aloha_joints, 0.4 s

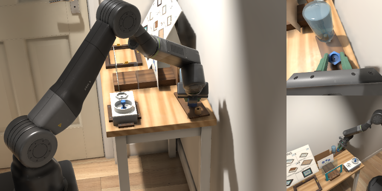R joints -22 56 66 50 40 97, 668 314 37, 22 61 -76, 94 -33 0, 34. Torso joints 420. Base. Camera 114 -1154 989, 21 83 -51, 96 -27 -5
[-0.378, 0.979, 1.145, 0.865, 0.702, 1.690, 0.31, 0.420, 0.000, 0.000, 0.000]

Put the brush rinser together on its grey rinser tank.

[-0.426, 0.888, 1.235, 0.852, 0.732, 1.663, 0.21, 0.420, 0.000, 0.000, 0.000]
